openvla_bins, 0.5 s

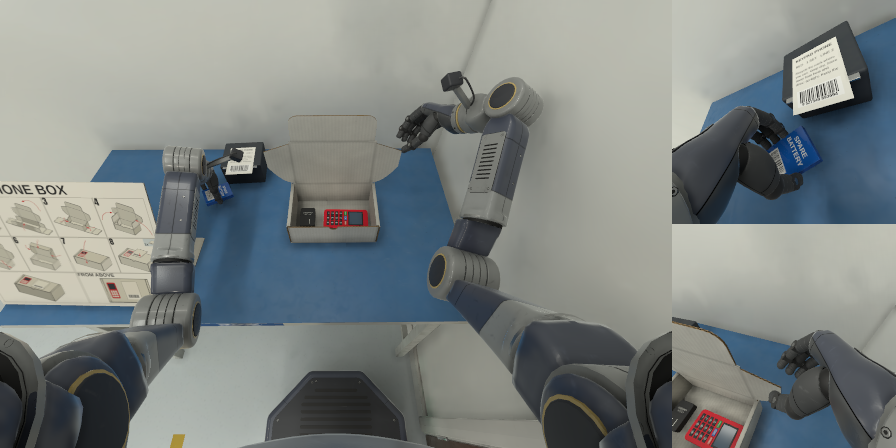R 164 -198 653, -57 47 67, -1 -82 57, 31, tips 15 24 124, 21 70 126, 4 70 125, -12 70 122, -27 73 109. L -342 -91 783, -1 58 82, 45 73 -51, 50, tips 16 -15 125, 21 -80 125, 4 -80 125, -12 -80 122, -28 -75 109. Base. Head 0 55. Camera 1444, 0 -57 -82

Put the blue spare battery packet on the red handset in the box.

128 128 128 128 128 128 84 128 128 128 128 128 128 128 128 128 128 128 128 128 128 128 152 133 98 128 142 147 93 128 128 128 128 128 128 128 128 128 128 128 128 128 128 128 128 128 128 128 128
